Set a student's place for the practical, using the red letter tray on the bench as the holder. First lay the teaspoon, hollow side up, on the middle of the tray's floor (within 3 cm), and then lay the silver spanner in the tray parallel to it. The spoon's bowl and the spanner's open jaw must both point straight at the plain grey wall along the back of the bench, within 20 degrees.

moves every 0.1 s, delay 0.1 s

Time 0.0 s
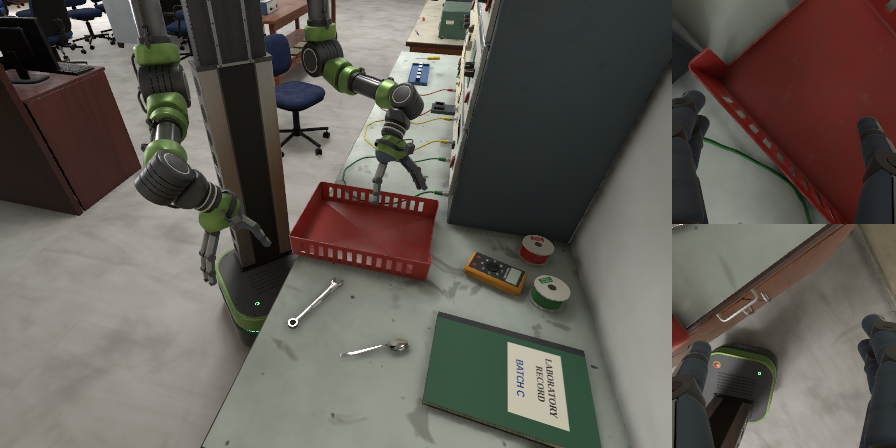C541 R447646389519597484431502427126t500425646i512574647m488574647e398581467 L542646452522589459411501454126t500575645i512426647m488426647e489586548

R500499501 L500499501
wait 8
R500499500499499500500t500501500i500499500m500499500 L499499502
R503497498498494501500t500509500i500491500m500491500 L498493506502498501500
R508495494496488502500t500512500i500488500m500488500 L496484511505496503500
R516490487492477504500t500511500i500489500m500489500 L495469520509493506500
R524486481488466506500t500510499i500490499m500490499 L494455529512490508500
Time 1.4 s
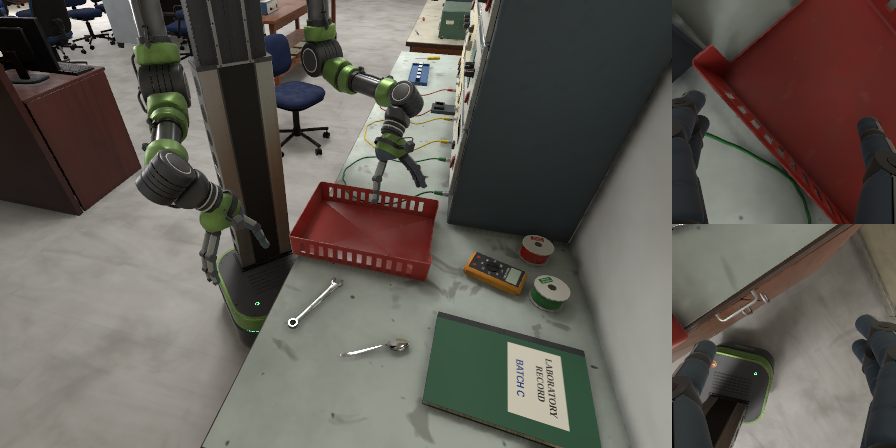C541 R449645388519597483437499422113t500434646i512564647m488564647e400580464 L542643454521590463413501451126t500575645i512426647m488426647e488586549

R531481475485456509500t500511500i500489500m500489500 L497443537512488509500
R535478473484450511500t500511500i500489500m500489500 L500435542509487509500
R536475472483448512500t500512500i500488500m500488500 L505430544503488507500
R536473473484447513500t500511498i500489497m500489497 L510428544497490504500
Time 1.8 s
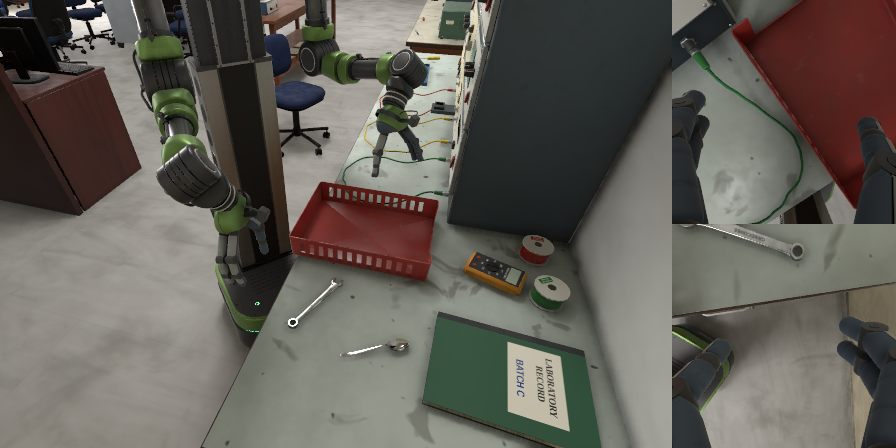C541 R459639379520595476483480404088t500447646i512552647m488552647e411572452 L541624466516596476420498440126t500575645i512426647m488426647e485586551

R535471474484446515500t500511494i500489493m500489493 L513428543489492500500
R534469475485446516500t500512488i500488487m500488487 L515428542482494497500
R533467476485446516500t500512485i500488486m500488486 L514429540475496493500
R532465477486446517500t500511489i500489490m500489490 L512430538471498490500
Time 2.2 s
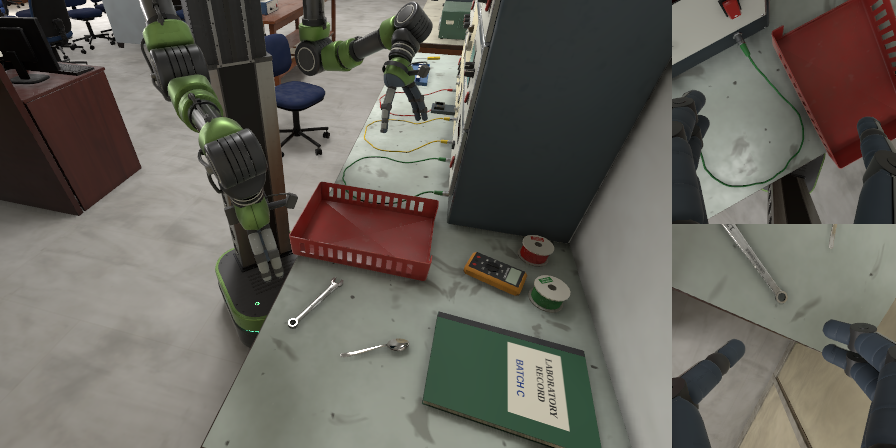C541 R473629368521594471553465423054t500463636i512534635m488534635e423562444 L546597481520590461426488434126t500575645i512426647m488426647e481586554

R530463479487446517500t500511494i500489495m500489495 L509431535467499486500
R529461481488445517500t500511498i500490499m500490499 L507432533466499484500
R527460482489445517500t500511500i500490500m500490500 L505433531464499482500
R527459483490445517500t500503499i500498499m500498499 L503434529464498480500
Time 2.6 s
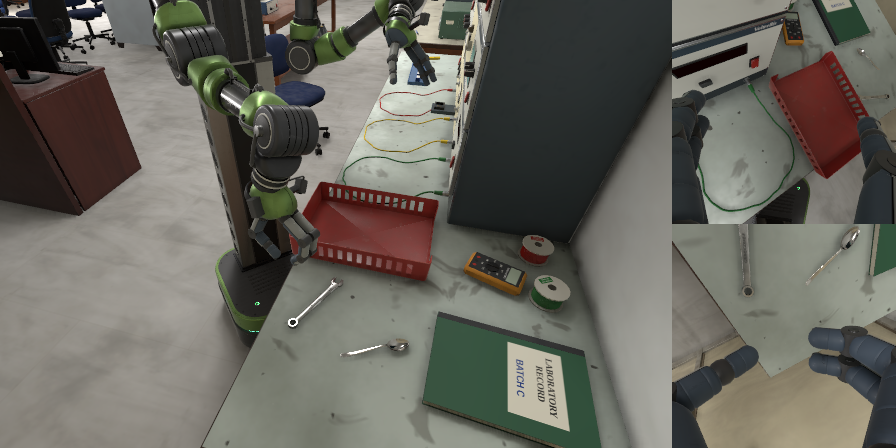C541 R482618362521593471590470469032t500475630i512524631m488524631e433554441 L549577491531569435424477439126t500575645i512426647m488426647e471585554

R526458483490446517500t500503500i500497500m500497500 L502438527466498480500
R525456484491446516500t500502499i500498499m500498499 L501444524468498481500
R524455485492445515500t500506498i500495499m500495499 L501455519475498484500
R523454486493445514500t500501500i500499500m500499500 L501468514481499488500
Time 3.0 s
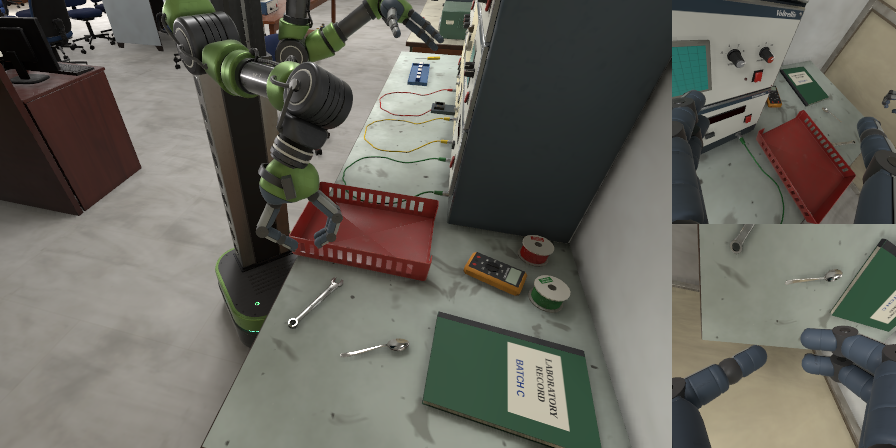C541 R492602356521595475591490539022t500480629i512519630m488519630e439549441 L550554499545529415419472448126t500575645i512426647m488426647e464584550

R523453487494445513500t500503498i500497499m500497499 L500481509489499493500
R523452487494445512500t500499501i500501501m500501501
R523451487494445511500i500500501m500500501
R521452487495445509500
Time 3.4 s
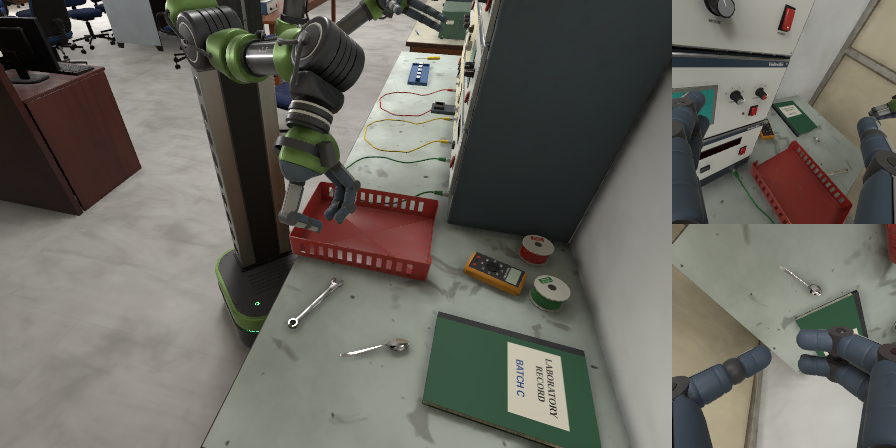C541 R501586351521596483550505587020t500481629i512518630m488518630e440547440 L550549501547518413418472450126t500575645i512426647m488426647e463584549

R519454488495448507500t500500501
R517458489496453506500
R513466492497462504500
R510475495498473502500 L499499501
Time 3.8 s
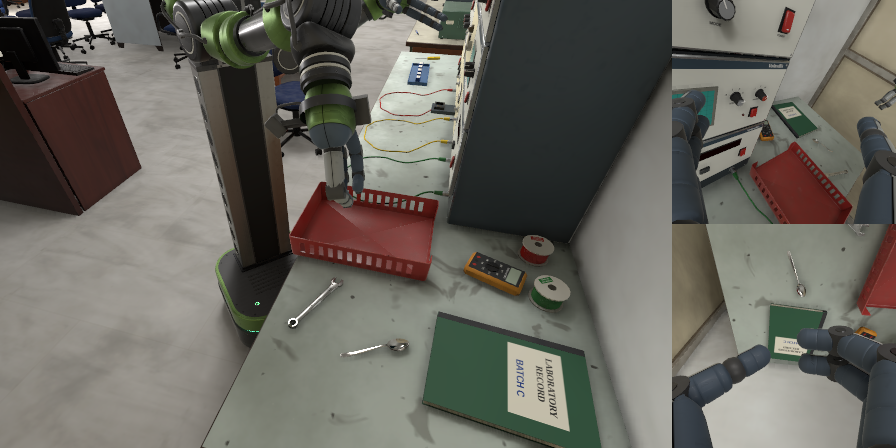C541 R506574348521597490501510599021t500481630i512518631m488518631e441540435 L550549501547518413418472450126t500575645i512426647m488426647e463584549

R505486498499484501500
hold
hold
hold
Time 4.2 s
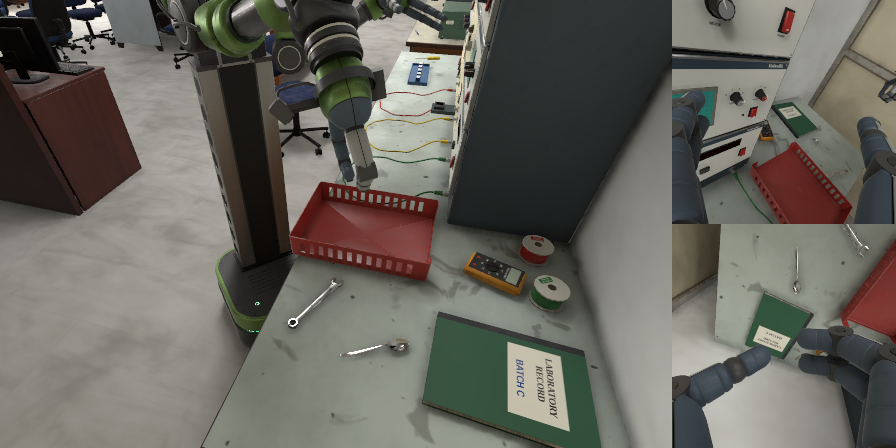C541 R509569347521598492482512598021t500481630i512518631m488518631e441538433 L550549501547518413418472450126t500575645i512426647m488426647e463584549

hold
R498499501
hold
L498499501
hold
R499499501 L498499502
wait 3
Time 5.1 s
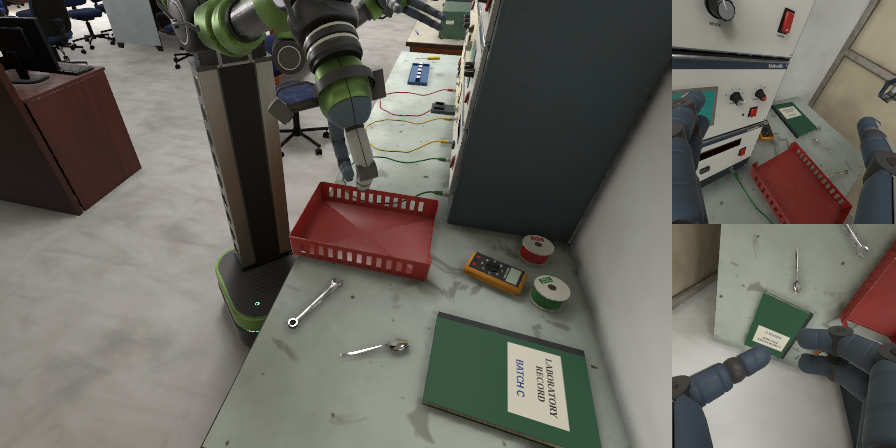C541 R509569346521598492482511598021t500481630i512518631m488518631e441538433 L550549502547518413418472450126t500575645i512426647m488426647e462584549

hold
R499501501 L499501501
R499504501e500504499 L499505501e501505501
R499509501e500509499 L499509501e501510501
R498514501e500514499 L499514501e501516501
R499517501e500518499 L499517500e501520501
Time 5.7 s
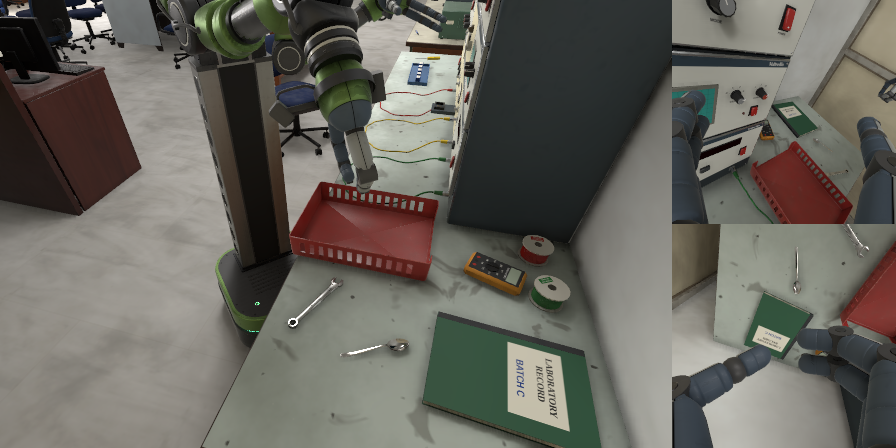C541 R509572347521597492482512598021t500481630i512518631m488518631e441541433 L550552502547518413418472450126t500575645i512426647m488426647e462586549

R499522501e500522499 L499522501e501524501
R499526501e500525499 L499527501e500526501
R499530501e500527500 L499531501e498527500
R499532501e500528500 L499533501e497526500
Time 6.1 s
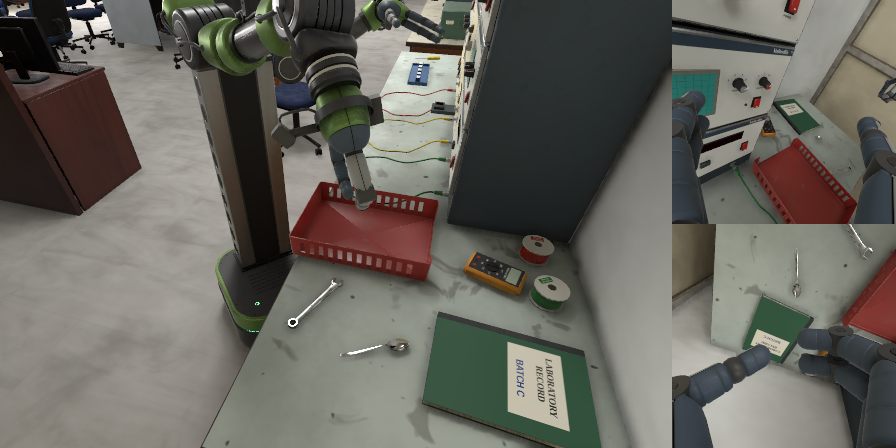C541 R509579346521597492482512598021t500481630i512518631m488518631e441549433 L550559501547518413418472450126t500575645i512426647m488426647e462595549

R499530501e500527500 L498530501e498527500
R499528501e500527499 L498528501e499527501
R499527501e500526499 L499527501e501528501
R499527501e500526499 L499527501e501528501
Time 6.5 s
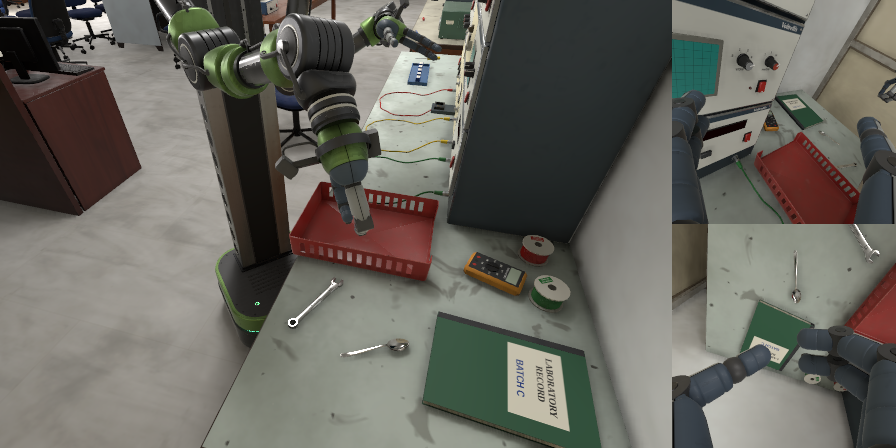C541 R509589346521597492482512598021t500481630i512518631m488518631e441559433 L550570501547518413418472450126t500575645i512426647m488426647e461604549

R499527501e500526499 L499527501e501528501
R498527501e500526499 L499527501e501528501
R498525501e500526499 L499526501e501528501
R498526501e500526499 L499527501e501528501
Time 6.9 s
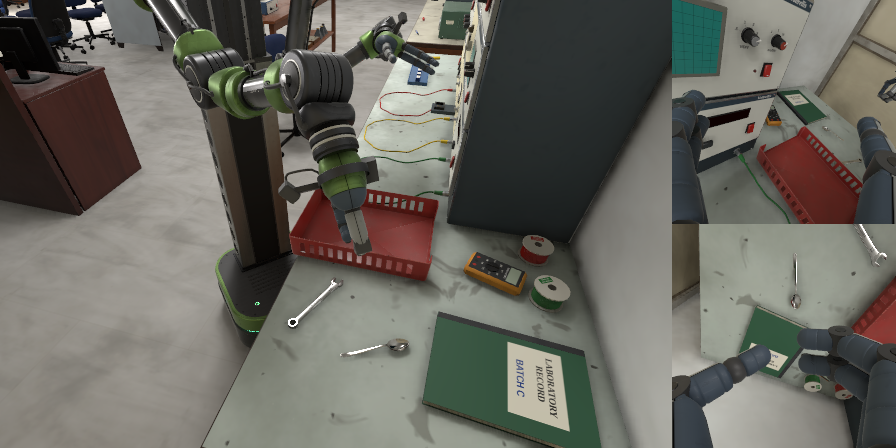C541 R509599346521598492482512598021t500481630i512518631m488518631e441568433 L550579501547518413418472450126t500575645i512426647m488426647e461613549

R499525501e500526499 L499526501e501528501
R499527501e500526499 L499527501e501528501
R499526501e501526499 L499526501e501528501
R499527501e500526499 L499527501e500528501
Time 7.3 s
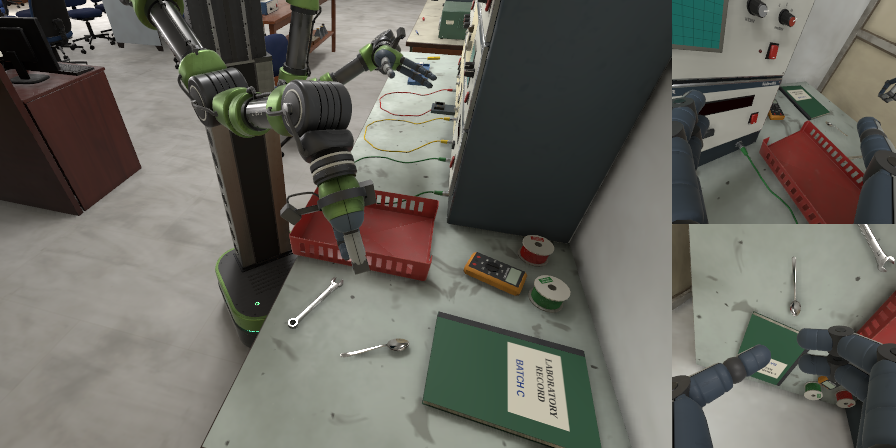C541 R508608347521597492482512598021t500481630i512518631m488518631e441577433 L550589501547518413418472450126t500575645i512426647m488426647e461622549

R499526501e500526499 L499526501e501528501
R499527501e500526499 L499528501e500527501
R499526501e500526499 L499527501e501527501
R499525501e500525499 L499526501e501527501
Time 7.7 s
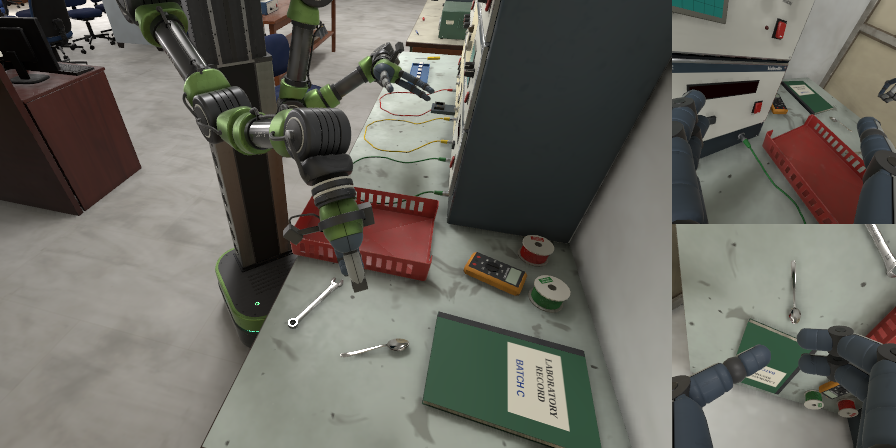C541 R508619347521597492482512598021t500481630i512518631m488518631e441587433 L550599502547518413418472450126t500575645i512426647m488426647e461631549

R499526501e500525499 L499526501e501527501
R499525501e500525499 L499525501e501527501
R499526501e500525499 L499526501e501527501
R499526501e500525499 L499526501e500527501
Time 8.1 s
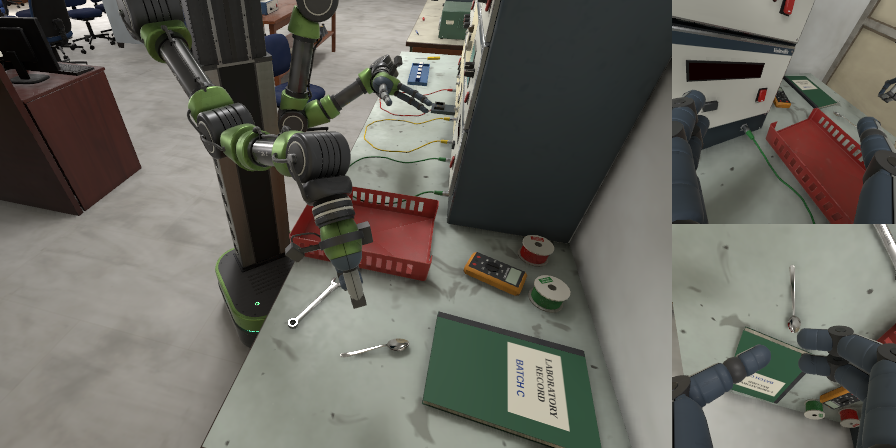C541 R508627347521598492482511598021t500481630i512518631m488518631e441596433 L550608502547518413418472450126t500575645i512426647m488426647e461640549

R499526501e500525499 L499527501e500527501
R499526501e500525499 L499526501e500527501
R499525501e500525499 L499526500e501527501
R499526500e500525499 L499526500e501527501
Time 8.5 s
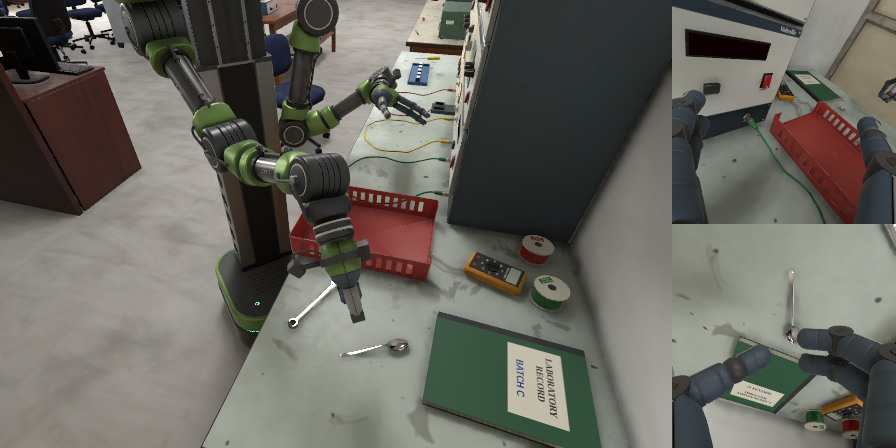C541 R508636347521598492482511598021t500481630i512518631m488518631e441605433 L550617502547518413418472450126t500575645i512426647m488426647e461649549

R499525500e500525499 L499526501e501527501
R499526500e500526499 L499526501e501527501
R499526501e500526499 L499526501e501527501
R499526501e500526500 L499526501e501527501
